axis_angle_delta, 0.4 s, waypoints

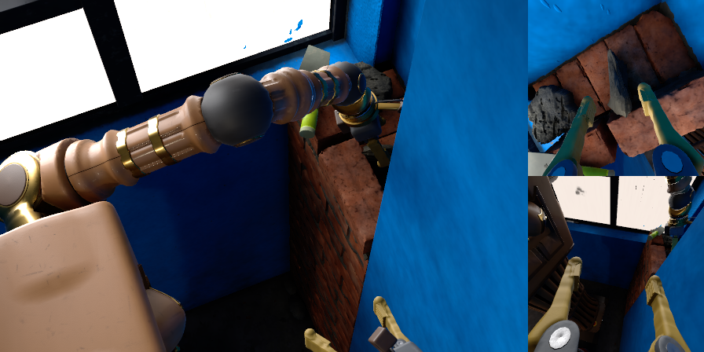R 386 -79 306, -17 89 -42, 98 10 -18, 100. L 619 259 142, 37 -10 -92, -26 -97 0, 68. Camera 183 -370 1366, 15 46 -88, 93 -37 -3

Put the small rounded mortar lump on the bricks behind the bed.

right position: 0.0 0.0 0.0; rotation: 0.46 -0.88 0.08 0.1
left position: 2.0 -0.8 -6.1; rotation: 0.14 0.60 0.79 1.4; gripper: 6.5
